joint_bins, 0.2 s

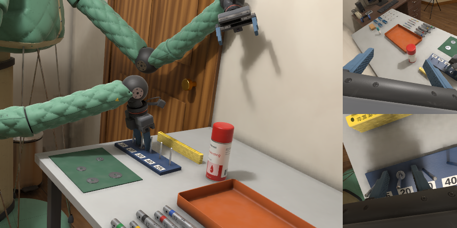R joints 8 30 -19 115 38 -94 163, 641 -244 27, 17 20 -96, 74 -67 0, 49. L joints 48 2 -23 89 61 -82 122, 899 -124 419, 23 -83 -51, -92 -1 -39, 110. Torso joints 811. Camera 963 -1548 570, -17 94 -30, 97 21 11

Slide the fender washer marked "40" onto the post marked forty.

131 128 130 134 131 120 131 114 128 128 128 128 128 128 128 255 128
